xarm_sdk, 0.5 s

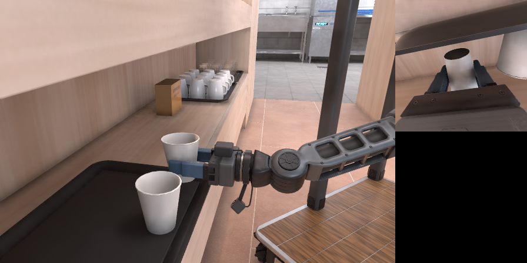R 697 -183 89, 70 -71 -1, 71 70 1, 58. Camera 959 324 370, -49 -80 -35, -85 52 -1
arm.set_servo_cartesian([696.8, -183.2, 88.6, 133.1, 89.5, 87.5])
arm.set_gripper_position(520)

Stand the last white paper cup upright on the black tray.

arm.set_servo_cartesian([699.3, -187.1, 65.1, 151.8, 89.6, 106.3])
arm.set_gripper_position(508)
